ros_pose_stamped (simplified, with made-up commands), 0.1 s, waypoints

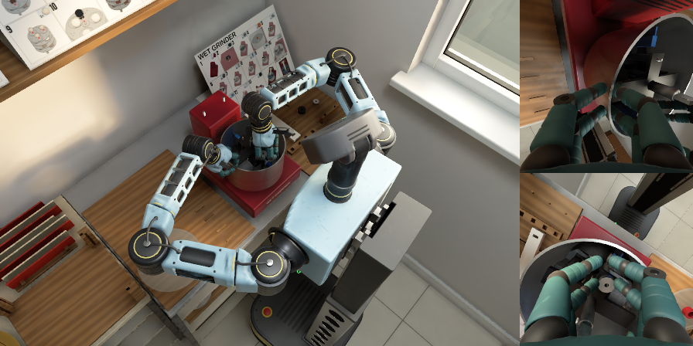R 344 -118 224, -17 -9 -98, -46 89 0, 7, tips 19 -12 129, 19 11 129, -19 18 131, -19 -18 131. L 421 -10 212, -4 -46 -89, -8 -88 46, 0, tips 19 8 131, 19 -6 130, -19 -6 130, -19 7 130. Base. Camera -91 482 1311, 32 -41 -85, -78 -63 1
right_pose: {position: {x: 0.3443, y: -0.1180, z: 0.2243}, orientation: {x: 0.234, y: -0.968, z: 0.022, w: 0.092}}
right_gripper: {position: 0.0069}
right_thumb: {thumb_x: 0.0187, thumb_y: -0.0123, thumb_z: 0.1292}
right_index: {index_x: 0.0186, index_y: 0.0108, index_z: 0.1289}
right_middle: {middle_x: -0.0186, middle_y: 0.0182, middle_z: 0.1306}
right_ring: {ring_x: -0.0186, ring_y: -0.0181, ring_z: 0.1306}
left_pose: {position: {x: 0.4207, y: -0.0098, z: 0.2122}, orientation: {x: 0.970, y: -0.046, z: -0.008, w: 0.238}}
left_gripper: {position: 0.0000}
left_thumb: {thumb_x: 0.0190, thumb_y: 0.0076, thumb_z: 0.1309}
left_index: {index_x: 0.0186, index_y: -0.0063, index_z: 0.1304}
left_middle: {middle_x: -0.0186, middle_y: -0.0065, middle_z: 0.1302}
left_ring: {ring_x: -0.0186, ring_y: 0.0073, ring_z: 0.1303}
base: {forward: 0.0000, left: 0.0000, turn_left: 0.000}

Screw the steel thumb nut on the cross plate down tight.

right_pose: {position: {x: 0.3426, y: -0.1057, z: 0.2241}, orientation: {x: -0.131, y: -0.987, z: -0.013, w: 0.093}}
right_gripper: {position: 0.0000}
right_thumb: {thumb_x: 0.0187, thumb_y: -0.0037, thumb_z: 0.1260}
right_index: {index_x: 0.0186, index_y: -0.0026, index_z: 0.1227}
right_middle: {middle_x: -0.0186, middle_y: -0.0035, middle_z: 0.1214}
right_ring: {ring_x: -0.0186, ring_y: 0.0038, ring_z: 0.1214}
left_pose: {position: {x: 0.4205, y: -0.0097, z: 0.2136}, orientation: {x: 0.969, y: -0.045, z: -0.008, w: 0.241}}
left_thumb: {thumb_x: 0.0192, thumb_y: -0.0115, thumb_z: 0.1208}
left_index: {index_x: 0.0176, index_y: 0.0195, index_z: 0.1145}
left_middle: {middle_x: -0.0196, middle_y: 0.0185, middle_z: 0.1144}
left_ring: {ring_x: -0.0186, ring_y: -0.0246, ring_z: 0.1054}
base: {forward: 0.0000, left: 0.0001, turn_left: 0.000}
